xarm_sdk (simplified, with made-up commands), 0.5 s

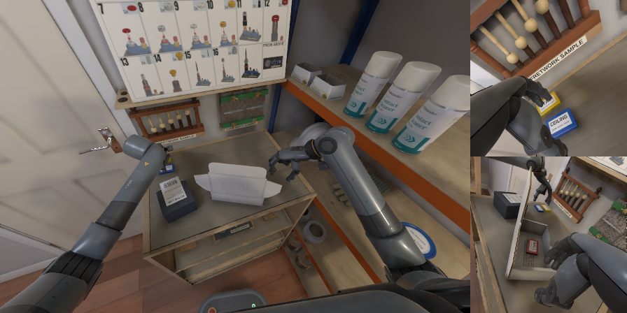R 482 -224 156, -12 14 -98, 65 76 3, 44, tips 17 16 123, 26 77 124, 6 77 124, -13 40 67. L 666 252 81, 1 -5 -100, -97 -22 1, 78, tips 17 1 123, 28 -94 124, 6 -94 124, -13 -40 67. Base. Head -7 47. Camera 129 -10 654, 68 -8 -73, -12 -99 0
right.set_servo_cartesian([482.2, -223.6, 156.4, 178.2, -10.4, 139.4])
right.set_gripper_position(392)
right.move_thumb(16.6, 16.1, 123.3)
right.move_index(26.3, 76.8, 124.4)
right.move_middle(5.6, 77.1, 124.5)
right.move_ring(-13.1, 39.8, 66.8)
left.set_servo_cartesian([666.0, 252.2, 81.1, 179.7, -2.8, -77.0])
left.set_gripper_position(694)
left.move_thumb(16.7, 0.7, 123.4)
left.move_index(27.9, -94.1, 124.4)
left.move_middle(5.6, -94.3, 124.2)
left.move_ring(-13.1, -40.3, 66.8)
base.move(0.0, 0.0, 0.0)
head.move(-6.9, 46.9)

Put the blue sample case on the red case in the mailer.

right.set_gripper_position(393)
right.move_thumb(16.7, 16.0, 123.4)
right.move_index(25.8, 77.0, 124.4)
right.move_middle(5.6, 76.8, 124.1)
right.move_ring(-13.1, 39.8, 66.7)
left.set_servo_cartesian([673.6, 252.6, 45.2, 179.6, -2.8, -81.0])
left.set_gripper_position(546)
left.move_thumb(16.7, -8.4, 123.4)
left.move_index(26.5, -83.6, 124.4)
left.move_middle(5.6, -85.7, 124.2)
left.move_ring(-13.1, -40.3, 66.9)
